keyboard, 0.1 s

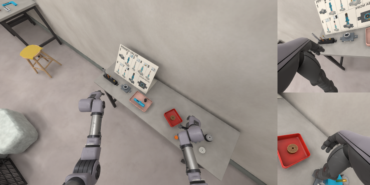R 356 885 187, 0 100 0, 51 0 86, 60, tips 15 9 124, 24 84 126, 5 84 125, -11 40 66, -27 38 59. L -276 817 339, 0 100 0, 4 0 -100, 96, tips 15 12 123, 26 -105 124, 5 -106 125, -16 -106 122, -40 -102 103. Base. Camera 1034, 0 89 45, 100 0 0

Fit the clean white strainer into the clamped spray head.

R> d14 r2 s18 e8 x1
